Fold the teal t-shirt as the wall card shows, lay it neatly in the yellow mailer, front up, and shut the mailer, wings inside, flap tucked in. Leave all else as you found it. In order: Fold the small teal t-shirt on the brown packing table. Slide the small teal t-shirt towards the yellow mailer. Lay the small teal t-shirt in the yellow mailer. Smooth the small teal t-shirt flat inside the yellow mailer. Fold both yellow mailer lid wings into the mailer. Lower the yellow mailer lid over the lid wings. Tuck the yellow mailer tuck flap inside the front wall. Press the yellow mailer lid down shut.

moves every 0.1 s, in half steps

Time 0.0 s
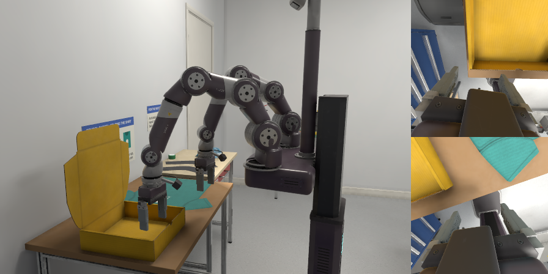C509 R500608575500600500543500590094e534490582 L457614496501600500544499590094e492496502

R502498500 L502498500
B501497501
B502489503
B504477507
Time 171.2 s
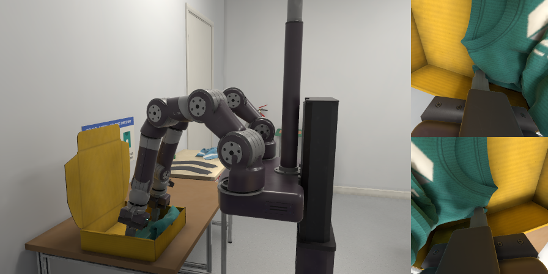C509 R446640560485597519406480528000e486521548 L431640505476597493594521472000e468520495

hold
hold
L502500500
R502500500
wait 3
L500500500
hold
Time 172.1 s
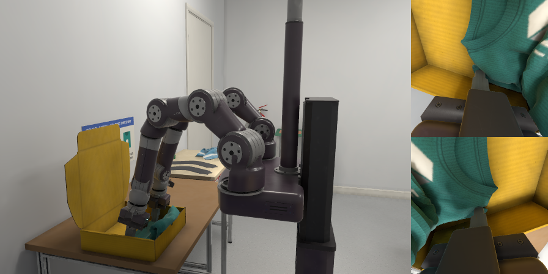C509 R446640560485597519406480528000e486521548 L431640505476597493594521472000e468520495

R498500500 L500500500
R496500500 L498500502
R494498500 L494500504
R490498500 L492500506
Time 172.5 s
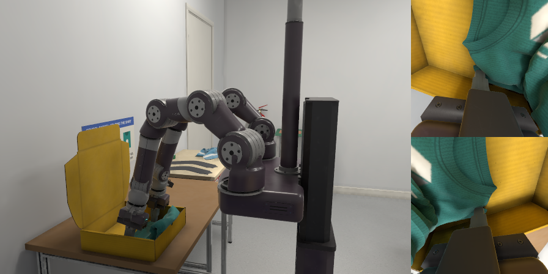C509 R445640560485597519406480528000e485522548 L430641505476597493594521472000e467520495

R488498498 L490500508
R486498498 L490500508
R484498500 L488498508
R486500500 L488500508
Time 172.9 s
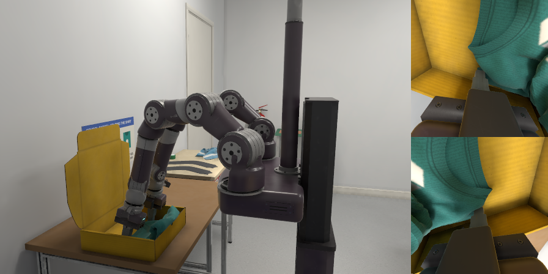C509 R442640560485597519406480528000e483523548 L428641507476597493594521472000e466521496

R486500500 L488500508
R486500498 L490500508
R484498498 L490500508
R486500500 L488498510
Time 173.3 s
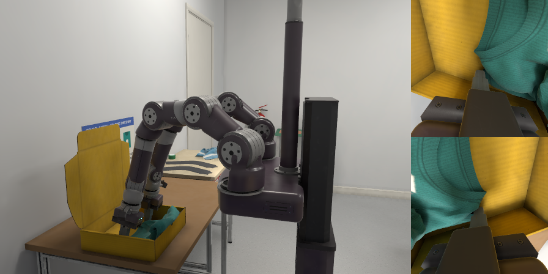C509 R439641559485597519406480528000e481524548 L425642509476597493594521472000e464522497

R486500500 L488498510
R486500500 L488500508
R484498498 L488500508
R486500498 L488500508
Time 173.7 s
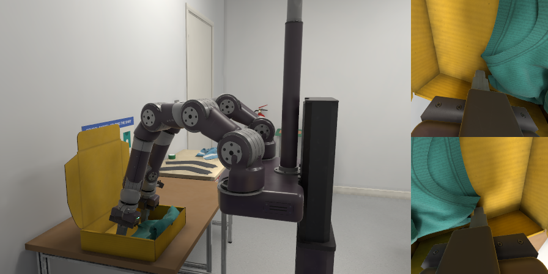C509 R435641559485597519406480528000e480525548 L422642511476597493594521472000e463523498

R488500500 L490500508
R490500500 L492498508
R492498500 L494498506
R494500500 L496498502
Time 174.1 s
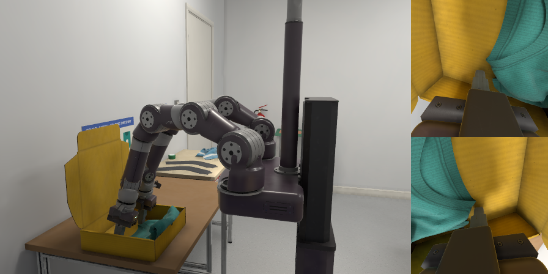C509 R432641559485597519406480528000e479527548 L419642513476597493594521472000e462525499

L498500500
hold
hold
hold
R502492500 L502494498
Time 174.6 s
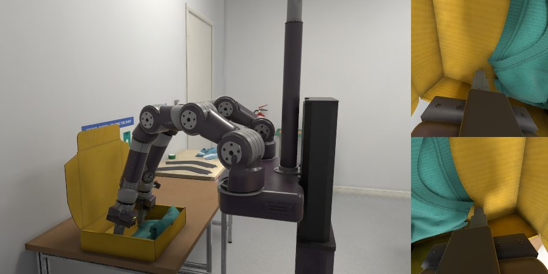C509 R432642560484597519406480528000e479527548 L419642513476597493594521472000e462525499

R502488500500500498510 L502488498500500498510
R502484502498500498507 L502482496500500496507
R504480502498500496508 L500480496500500496508
R502474504498500496500 L500476496498500496500
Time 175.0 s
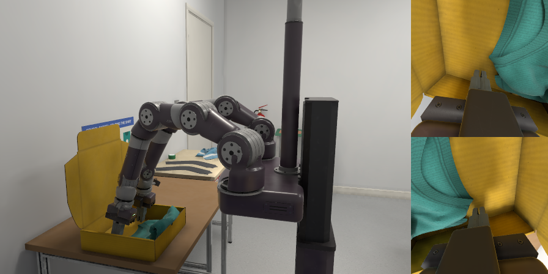C509 R432639560486597518406481528006e479524548 L419639512478597493594519472006e461522498

R504474506498500496504 L500472494498500496504
R504476506498500496500 L502474492500500494500
R504478504496500494506 L502478494500500492506
R508482502496500494500 L506484492500500492500
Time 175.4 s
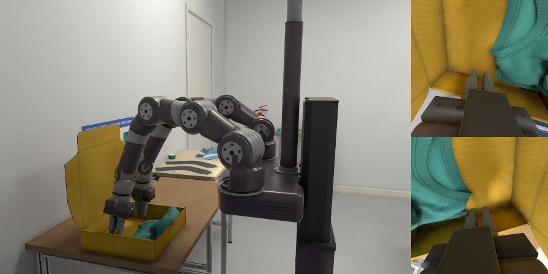C509 R432634561490598516405485529016e479520550 L419634511482598492595515472016e461518497

R512486502496500494508 L510486492500500494508
R522490502496500494500 L518488490500500492500
R530490500496500494508 L526488488500500492508
R534492498496500494500 L532490486500500492500
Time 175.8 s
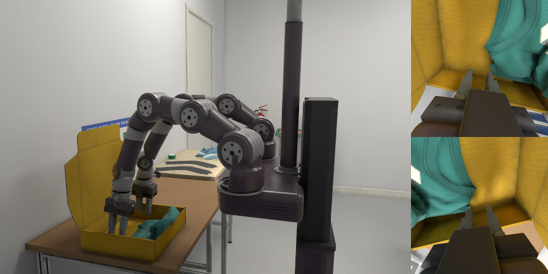C509 R436631561494599513405490529032e480517551 L422632509488599492596509472032e461515495

R536494498496498492508 L534492486500500492508
R534494496496498492500 L534496486500500492500
R532496496496500494500 L532498486500500492500
R528504496496502494500 L528504488500500494500
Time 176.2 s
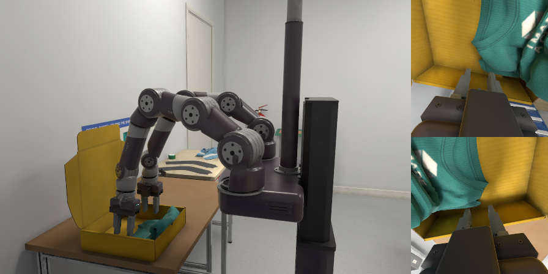C509 R443630561498599510404496528040e481514552 L429631506494600492596504472040e462512494

R526512496498500494500 L524510490498500494500
R522518496498500494500 L520516492
R516522498 L514522494498500496500
R508524498 L510524496
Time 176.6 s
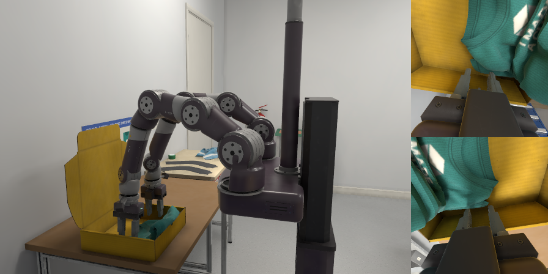C509 R447634560502600508404500529040e481516553 L433634505497600491596500472040e462514494

R504522498 L506524496
R504518498500500500500 L502520498
R502516500 L502516500
R502512500 L502512500
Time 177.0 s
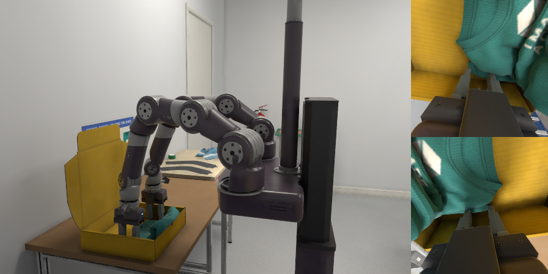C509 R448639560503600508404500529040e480520552 L433639504498600491596500472040e460518495

R502508500 L502508500
hold
hold
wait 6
R502500500 L502500500
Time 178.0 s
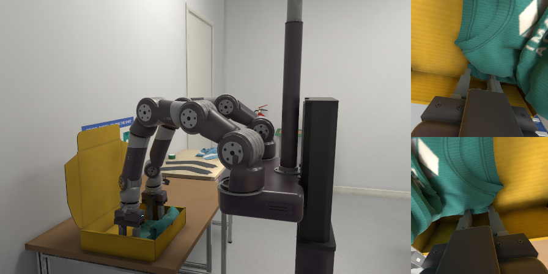C509 R448640560503600508404500529040e479521553 L433640504497600491596500472040e460519495

R502502500 L502502498
R502504500 L502504498
hold
L500502500
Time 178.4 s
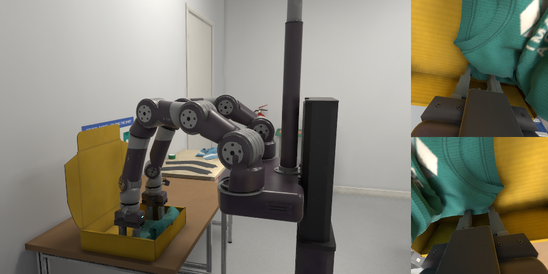C509 R448641560503600508404500529040e479522553 L433641504497600491596500472040e460520495

R502500500 L500502500
R502502500 L502502500
L502502500
L502502498
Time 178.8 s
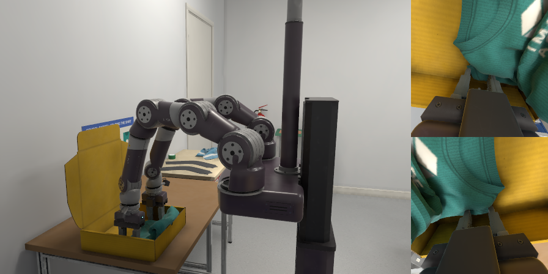C509 R448641560503600508404500529040e479522553 L433642504497600491596500472040e460521495

R500500500500500500494 L502500498500500500494
R500502500 L502502500
L500502500
R500500500
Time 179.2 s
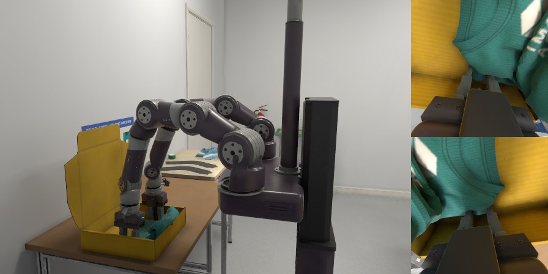C509 R448642560503600508404500529034e479523553 L433642504498600491596500472034e460521495

R500502500500500500496 L500502500500500500495
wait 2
R500502500
L500502500
hold
